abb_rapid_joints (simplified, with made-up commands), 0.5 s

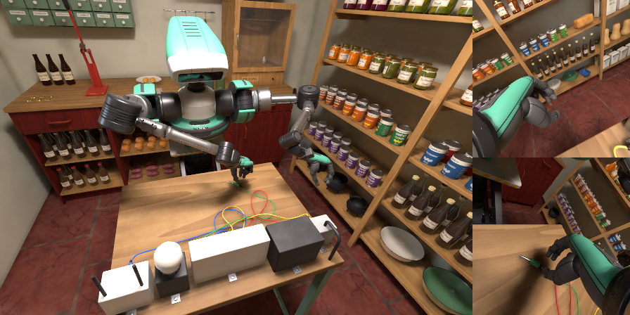R joints 122 12 -118 104 -29 40 102, 326 125 57, 3 11 -99, -65 76 6, 23, tips 15 28 124, 24 66 125, 6 66 125, -10 40 66, -22 39 59. L joints 129 73 -125 123 -132 103 -43, 482 409 108, 31 16 -94, -6 -98 -19, 23, tips 15 -27 125, 24 -66 126, 6 -66 125, -10 -40 66, -21 -39 59. Torso joints 207. Base. Camera 980 -132 658, -77 28 -58, 30 95 5
T_ROB_R: MoveAbsJ [122.5,12.3,-117.8,104.3,-28.9,39.7,101.9], v10, fine, tool0;
T_ROB_R: g_MoveTo 23.0;
T_ROB_R: Set_thumb [15.2,27.8,124.2];
T_ROB_R: Set_index [23.6,65.7,125.0];
T_ROB_R: Set_middle [6.3,65.8,125.0];
T_ROB_R: Set_ring [-10.0,40.5,66.0];
T_ROB_R: Set_little [-21.6,39.5,59.0];
T_ROB_L: MoveAbsJ [129.4,73.5,-124.9,123.3,-132.2,102.8,-43.5], v10, fine, tool0;
T_ROB_L: g_MoveTo 23.4;
T_ROB_L: Set_thumb [15.2,-27.3,124.5];
T_ROB_L: Set_index [23.7,-65.6,125.7];
T_ROB_L: Set_middle [6.4,-65.8,125.1];
T_ROB_L: Set_ring [-10.0,-40.0,65.8];
T_ROB_L: Set_little [-21.5,-39.2,59.5];
Set_torso [207.2];
Set_base [0.0,0.0,0.0];

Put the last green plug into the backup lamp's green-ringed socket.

T_ROB_R: MoveAbsJ [116.5,8.0,-120.0,97.4,-27.0,44.4,101.9], v100, fine, tool0;
T_ROB_R: g_MoveTo 15.5;
T_ROB_R: Set_thumb [15.2,31.9,124.2];
T_ROB_R: Set_index [23.6,61.7,125.0];
T_ROB_R: Set_middle [6.3,61.7,125.0];
T_ROB_R: Set_ring [-10.0,40.5,65.9];
T_ROB_R: Set_little [-21.3,39.4,58.3];
T_ROB_L: g_MoveTo 23.3;
T_ROB_L: Set_thumb [15.4,-27.0,124.2];
T_ROB_L: Set_index [23.6,-65.9,126.0];
T_ROB_L: Set_middle [6.0,-65.8,125.2];
T_ROB_L: Set_little [-20.8,-39.3,59.0];
